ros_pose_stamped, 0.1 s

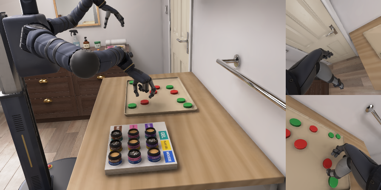R 490 -299 50, 0 0 -100, 81 -58 0, 50, tips 15 14 124, 24 79 125, 6 79 125, -10 40 66, -21 40 59. L 496 269 320, 0 0 -100, -100 0 0, 96, tips 15 12 123, 21 -106 124, 4 -106 125, -13 -107 122, -28 -104 102. Base. Camera 183 -1261 467, 28 88 -38, 95 -32 -6
right_pose: {position: {x: 0.4904, y: -0.2989, z: 0.0497}, orientation: {x: -0.890, y: -0.456, z: -0.001, w: 0.000}}
right_gripper: {position: 0.0499}
right_thumb: {thumb_x: 0.0155, thumb_y: 0.0141, thumb_z: 0.1242}
right_index: {index_x: 0.0239, index_y: 0.0789, index_z: 0.1252}
right_middle: {middle_x: 0.0064, middle_y: 0.0790, middle_z: 0.1250}
right_ring: {ring_x: -0.0100, ring_y: 0.0404, ring_z: 0.0661}
right_little: {little_x: -0.0213, little_y: 0.0395, little_z: 0.0590}
left_pose: {position: {x: 0.4956, y: 0.2690, z: 0.3195}, orientation: {x: 0.707, y: -0.707, z: 0.000, w: 0.000}}
left_gripper: {position: 0.0960}
left_thumb: {thumb_x: 0.0151, thumb_y: 0.0120, thumb_z: 0.1231}
left_index: {index_x: 0.0211, index_y: -0.1057, index_z: 0.1242}
left_middle: {middle_x: 0.0040, middle_y: -0.1062, middle_z: 0.1253}
left_ring: {ring_x: -0.0125, ring_y: -0.1069, ring_z: 0.1215}
left_little: {little_x: -0.0281, little_y: -0.1044, little_z: 0.1022}
base: {forward: 0.0000, left: 0.0000, turn_left: 0.000}

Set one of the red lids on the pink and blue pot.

right_pose: {position: {x: 0.4901, y: -0.2993, z: 0.0490}, orientation: {x: -0.888, y: -0.459, z: -0.002, w: 0.001}}
right_gripper: {position: 0.0500}
right_thumb: {thumb_x: 0.0155, thumb_y: 0.0140, thumb_z: 0.1242}
right_index: {index_x: 0.0238, index_y: 0.0791, index_z: 0.1252}
right_middle: {middle_x: 0.0064, middle_y: 0.0789, middle_z: 0.1250}
right_ring: {ring_x: -0.0102, ring_y: 0.0402, ring_z: 0.0655}
right_little: {little_x: -0.0218, little_y: 0.0396, little_z: 0.0584}
left_pose: {position: {x: 0.4953, y: 0.2688, z: 0.3197}, orientation: {x: 0.707, y: -0.707, z: 0.000, w: 0.000}}
